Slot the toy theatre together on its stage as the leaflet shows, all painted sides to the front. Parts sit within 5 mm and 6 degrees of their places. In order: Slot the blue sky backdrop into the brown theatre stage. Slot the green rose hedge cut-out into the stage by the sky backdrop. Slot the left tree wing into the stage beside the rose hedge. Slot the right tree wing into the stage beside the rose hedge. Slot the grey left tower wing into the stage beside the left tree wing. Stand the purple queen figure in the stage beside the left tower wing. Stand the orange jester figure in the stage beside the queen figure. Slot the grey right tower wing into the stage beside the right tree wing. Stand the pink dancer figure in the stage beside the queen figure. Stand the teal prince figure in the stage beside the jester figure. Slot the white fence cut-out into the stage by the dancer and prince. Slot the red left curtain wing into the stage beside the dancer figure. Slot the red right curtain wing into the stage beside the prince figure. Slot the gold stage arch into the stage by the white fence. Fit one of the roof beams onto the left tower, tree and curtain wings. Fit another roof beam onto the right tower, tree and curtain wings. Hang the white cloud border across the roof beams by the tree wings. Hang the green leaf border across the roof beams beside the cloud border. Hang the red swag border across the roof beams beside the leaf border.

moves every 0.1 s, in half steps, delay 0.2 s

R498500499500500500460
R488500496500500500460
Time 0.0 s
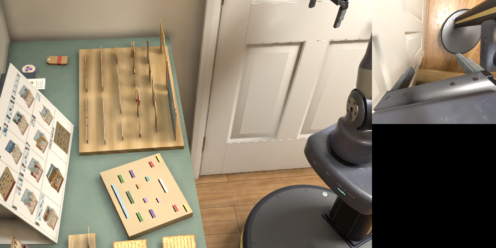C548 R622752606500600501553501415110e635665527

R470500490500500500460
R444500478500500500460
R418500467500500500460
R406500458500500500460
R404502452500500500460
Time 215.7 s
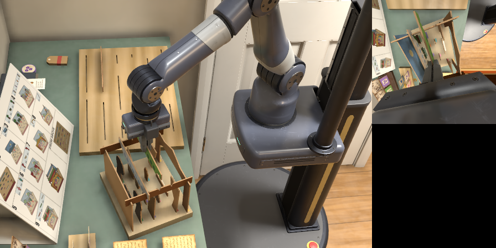C548 R484769469499600500590501544002e545673515

R502518504
R500504503500500500500
hold
hold
hold
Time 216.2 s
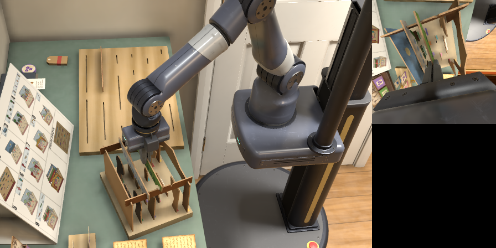C548 R484774467499600500590501544002e543675513

hold
R499498504
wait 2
R502500504
hold
R500498503
hold
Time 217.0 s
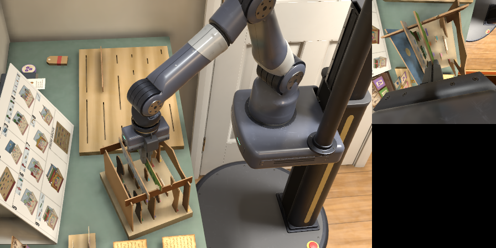C548 R484774468499600500590501544002e543675513

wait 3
R502502501500498500505
R500504500
R500506500
R502510501
R503514502
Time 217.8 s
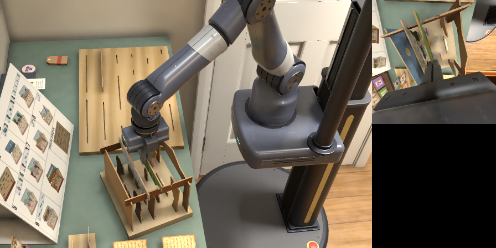C548 R484775468499600500590500545002e543675513

R500516503
R500514503
R502512501
R502506501
hold
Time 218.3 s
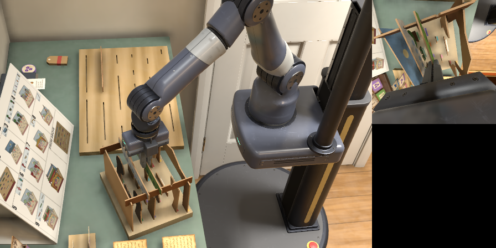C548 R484779468499600500590500544002e541676512

hold
R500498503500500500514
hold
R500496503
R500494503
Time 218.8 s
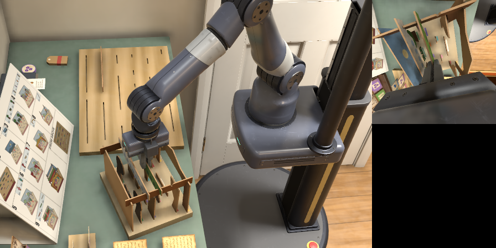C548 R484779468500600500590500544009e541676512

R500480507
R495466516499500502506
R487458545499502502500
R478460573
R470472592500504500500
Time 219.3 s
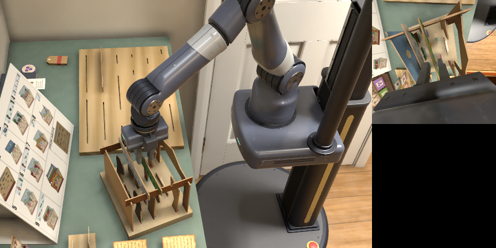C548 R483774470499600499590501544022e543675514

R467486602501508498500
R464496605501510498500
R466500604500508500500
R467504602500508500500
R466508604502508501500
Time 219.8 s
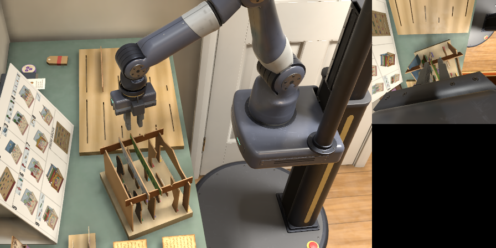C548 R474769496500600499592500539022e543671525

R466512604502508501500
R468514603500508500500
R468516603500508500500
R468516601502510501500
R468516601502510501500
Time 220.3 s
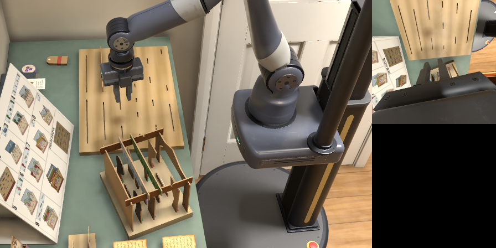C548 R463773527500600499595501531022e537673536

R467516602502508501500
R467518602500508500500
R468520601500508500500
R468522601502508501500
R468524601502508501500
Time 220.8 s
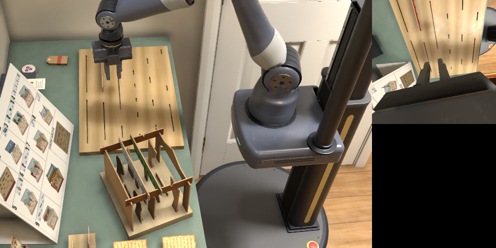C548 R454777552500600499597501524022e529677545

R469528599502508501500
R468532598502508501500
R469536596500508500500
R471544590500506500500
R475554574
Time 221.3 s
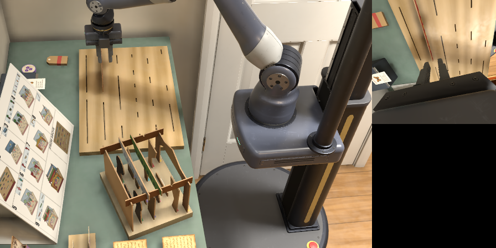C548 R445785579499600500599501516022e519687558

R484558553
R491550528
R498536509
R501516498
hold
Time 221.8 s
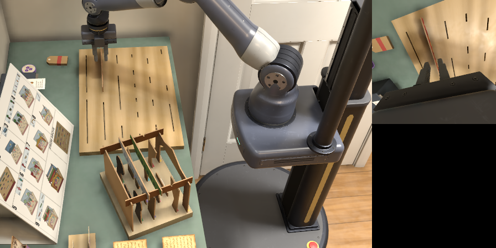C548 R439800594500600500599500514022e510701568

hold
hold
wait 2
R502498497
hold
hold
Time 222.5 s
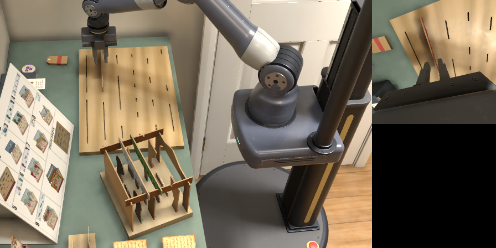C548 R440801594499600500599501514022e509701568

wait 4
R503518500
R504538501
R504544501
R503536500
R501520498
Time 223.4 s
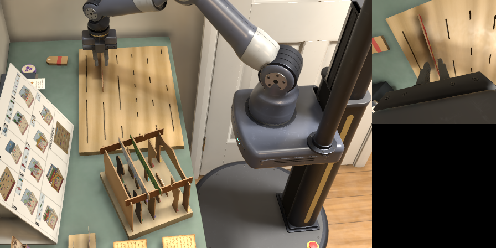C548 R440805594500600500599500514022e508703568

hold
hold
R502498501500502500478
hold
hold
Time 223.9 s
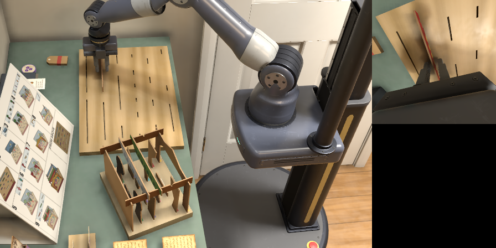C548 R440810594500600500599500514021e507706569

hold
hold
hold
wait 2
R501484498
R502466497
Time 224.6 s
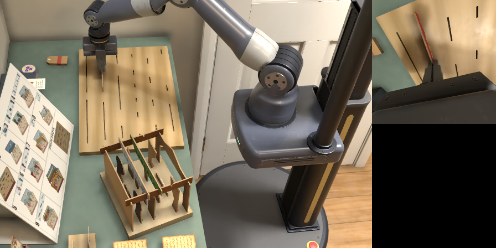C548 R440810594500600500599500513002e507706569

R509446482
R517434460500506500500
R524432438500522500500
R529438420500538500500
R533446408500552500500
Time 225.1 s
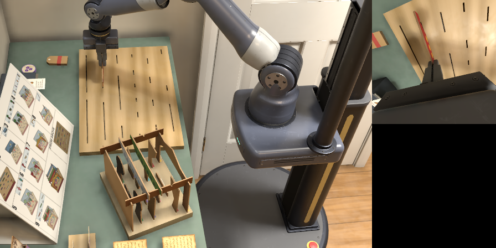C548 R442798588499600500600501509002e511698565

R534454403498564499500
R534458403498570499500
R533460405498572499500
R533464405500572500500
R533466405500570500500
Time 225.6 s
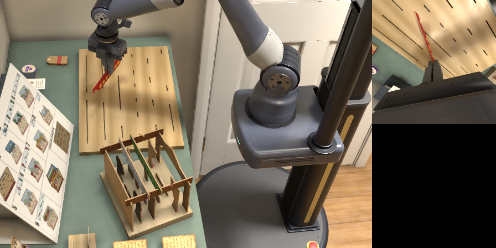C548 R452784560499600500586501450002e524682550

R534468406498570499500
R537470406497570500500
R536470407500570500500
R538470409500572500500
R539474410498570499500
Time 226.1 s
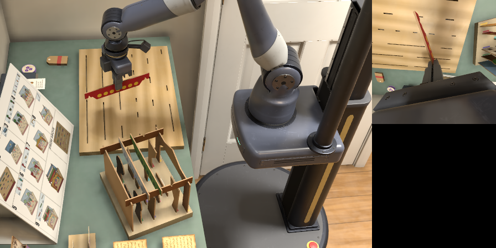C548 R461775534499600500537501407002e535674538

R540474408497570500500
R540474408497570500500
R542476409498572499500
R544480410498572499500
R544480410500570500500
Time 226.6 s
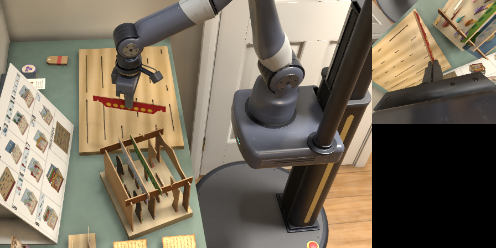C548 R471769511499600500478499402002e543670532

R545482409500570500500
R545486412497570500500
R548494411497568500500
R548502411498558499500
R540520425498536499500
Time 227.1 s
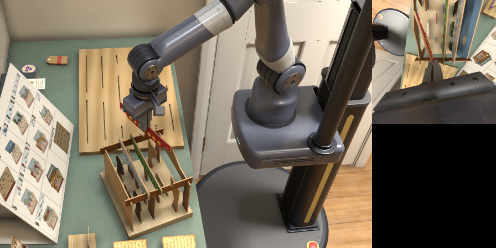C548 R485765484499600500419499441002e551669524

R528534449500516500500
R517540473500506500500
R506534492
R502520501
hold
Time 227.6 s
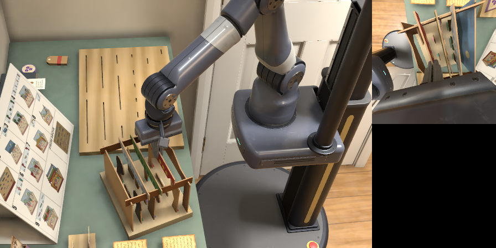C548 R492772471499600500410499456002e550671517

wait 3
R500498503
R499498504
R498500506
hold
hold
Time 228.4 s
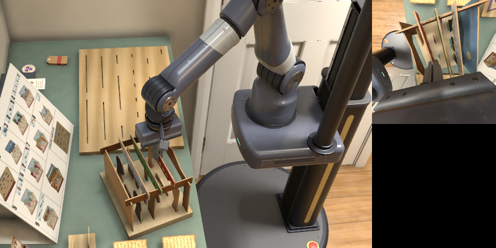C548 R492774471499600500410499456002e549671517

R502498501
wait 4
R500500503500500500505
R500502500
R500508500
R502510501
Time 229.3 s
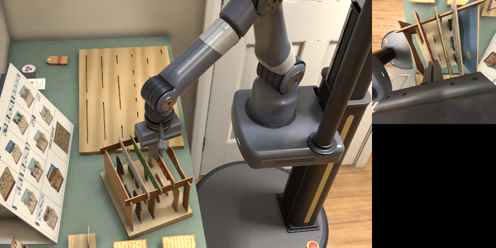C548 R492774471499600500410499456002e548671517

R500514503
R500516503
R500516503
R503512502
R503506502
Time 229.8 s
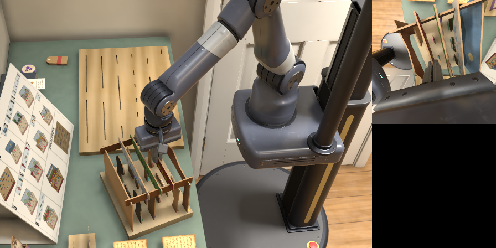C548 R492778471499600500410499456002e547672516

hold
hold
R499498502499500502514
hold
R502496501
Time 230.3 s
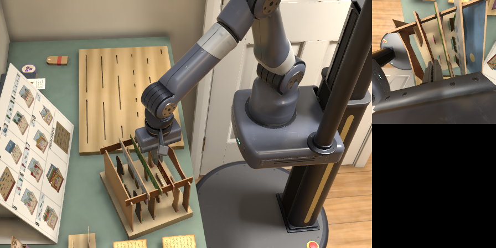C548 R492779471499600500410499456002e547672515

R502494501
R500480503
R500460503500500500540
R502430501500500500540
R505404504500500500540
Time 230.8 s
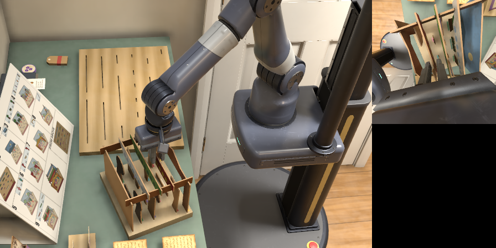C548 R492776471499600499410498456021e548672516

R518400513500500500540
R532410524500500500540
R548438536501500498540
R559462541501500498540
R551482535500500500540
